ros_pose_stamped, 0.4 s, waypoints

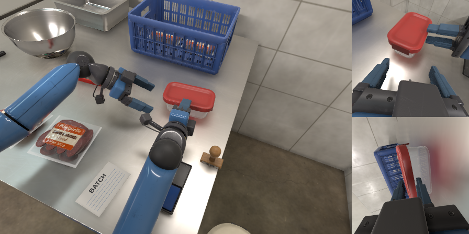R 743 -186 864, 96 13 -26, -26 -3 -97, 28. L 740 -59 854, 34 -77 -55, -91 -41 0, 94. Camera 297 -308 1358, 61 21 -76, 39 -92 7
right_pose: {position: {x: 0.7428, y: -0.1860, z: 0.8641}, orientation: {x: -0.597, y: 0.523, z: -0.400, w: 0.458}}
right_gripper: {position: 0.0280}
left_pose: {position: {x: 0.7395, y: -0.0590, z: 0.8541}, orientation: {x: 0.737, y: -0.479, z: 0.400, w: 0.260}}
left_gripper: {position: 0.0940}

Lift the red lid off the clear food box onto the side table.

right_pose: {position: {x: 0.7454, y: -0.1856, z: 0.8638}, orientation: {x: -0.597, y: 0.523, z: -0.401, w: 0.458}}
right_gripper: {position: 0.0140}
